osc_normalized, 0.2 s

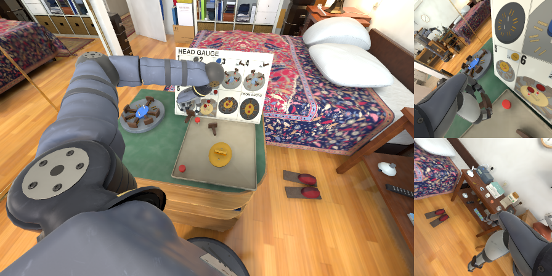R 540 -213 294, -1 0 -100, 80 -60 -1, 96, tips 15 -12 123, 21 106 124, 4 106 125, -13 107 122, -28 104 102. L 468 441 99, 0 0 -100, 28 -96 0, 23, tips 15 -19 124, 15 -71 126, 7 -44 64, -10 -40 57, -21 -41 52. Base. Camera 110 48 553, 49 41 -77, 64 -77 0

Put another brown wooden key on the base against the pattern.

[0.000, 0.000, 0.000, 0.000, 0.000, 0.000, -1.00, 0.000, 0.000, 0.000, 0.000, 0.000, 0.000, 0.000, 0.000, 0.000, 0.000, 0.000, 0.000, 0.000, 0.000, 0.000, -0.009, 0.330, 0.038, -0.001, -0.002, -0.215, 0.83, 0.000, 0.000, 0.000, 0.000, 0.000, 0.000, 0.000, -0.007, -0.009, 0.000, 0.000, 0.000, 0.000, 0.000, 0.000, 0.000, 0.000, 0.000]
